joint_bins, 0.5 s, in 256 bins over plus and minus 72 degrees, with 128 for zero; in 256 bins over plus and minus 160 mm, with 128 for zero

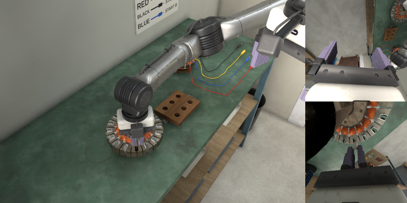R joints 71 22 -67 49 66 -90 136, 691 -244 134, -1 0 -100, -92 39 1, 12. L joints 100 11 -68 79 96 -115 71, 531 11 470, 0 0 -100, 0 -100 0, 94. Torso joints 369. Base. Camera 912 208 746, -38 -63 -68, -85 52 0

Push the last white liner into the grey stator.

127 127 128 125 128 130 126 25 128 128 128 128 128 128 128 255 128 128 128 128
